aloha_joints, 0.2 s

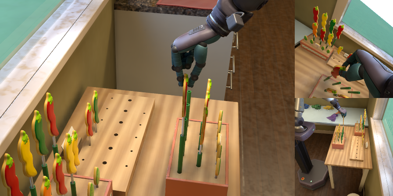R joints -62 24 -14 102 -33 25 69, 436 392 371, -2 12 -99, 98 18 1, 0, tips 15 37 125, 16 56 127, 6 44 67, -10 41 60, -22 41 54. Torso joints 821. Base. Camera 250 1181 863, 28 -78 -56, -94 -34 2
[-1.075, 0.419, -0.236, 1.777, -0.571, 0.435, 1.204, 0.00, 0.015, 0.037, 0.125, 0.016, 0.056, 0.127, 0.006, 0.044, 0.067, -0.010, 0.041, 0.060, -0.022, 0.041, 0.054, 0.821, 0.000, 0.000, 0.000]

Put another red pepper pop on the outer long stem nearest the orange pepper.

[-1.056, 0.465, -0.230, 1.760, -0.552, 0.418, 1.209, 0.00, 0.016, 0.045, 0.122, 0.017, 0.047, 0.123, 0.006, 0.044, 0.067, -0.010, 0.042, 0.060, -0.021, 0.041, 0.054, 0.821, 0.000, 0.000, 0.000]
